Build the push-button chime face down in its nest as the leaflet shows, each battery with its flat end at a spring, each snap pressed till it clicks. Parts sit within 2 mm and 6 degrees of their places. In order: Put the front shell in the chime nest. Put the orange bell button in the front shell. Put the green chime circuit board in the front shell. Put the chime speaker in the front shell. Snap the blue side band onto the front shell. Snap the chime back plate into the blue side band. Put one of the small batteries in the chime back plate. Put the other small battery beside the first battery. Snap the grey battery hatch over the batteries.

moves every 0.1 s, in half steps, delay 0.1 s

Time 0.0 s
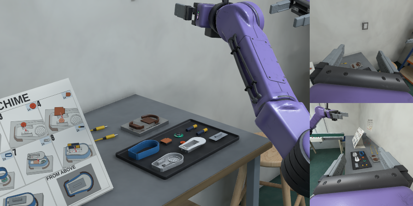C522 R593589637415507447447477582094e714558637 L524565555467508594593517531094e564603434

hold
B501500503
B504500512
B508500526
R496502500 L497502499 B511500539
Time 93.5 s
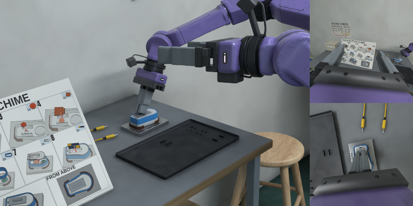C522 R482658620467589468429500571003e578581647 L508565469414508551552517584094e616603403

hold
R501510502
R501504502499498498510
R501502502
R500500500
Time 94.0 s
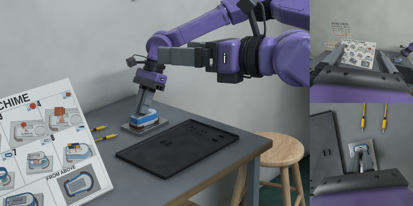C522 R482658620468589468429500570013e578581647 L508565470414508551552517584094e616603403

R500500500500500500500
R500496500
R500476500
R501452502500500500540
R504428505500500500540
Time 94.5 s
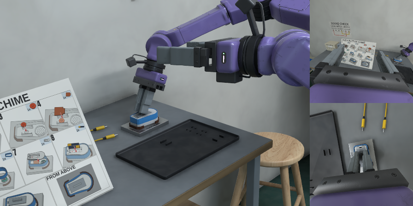C522 R482656620468589467429500570013e579580648 L508565470414508551552517584094e616603403

R511416508500500500540
R519410517500500500518
R528410527
R535416536
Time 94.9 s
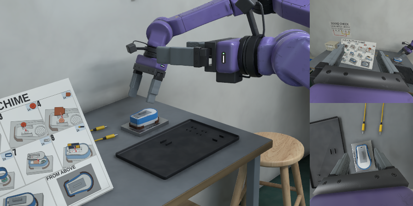C522 R484644621468589468429500570070e583574650 L508565470414508551552517584094e616603403

R539426539
R537442536
R529460528
R518478516
